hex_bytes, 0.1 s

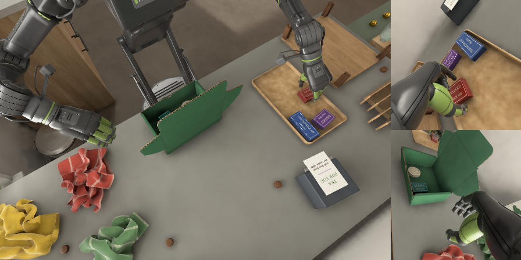R -312 567 245, 8 100 -1, 98 -8 -19, 41, tips 15 19 124, 21 75 125, 4 75 125, -13 76 122, -27 78 109. L 381 706 446, 16 98 8, -41 -1 91, 41, tips 15 -8 125, 15 -85 126, 6 -43 74, -10 -40 66, -21 -39 60. Base. Camera 741, -6 92 39, 100 6 0

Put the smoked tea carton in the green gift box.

80080080080080080091D8008008008008008008008008008008008008008008008027FF8098008008009288007E6800800814800800800800800800800800800800800800800
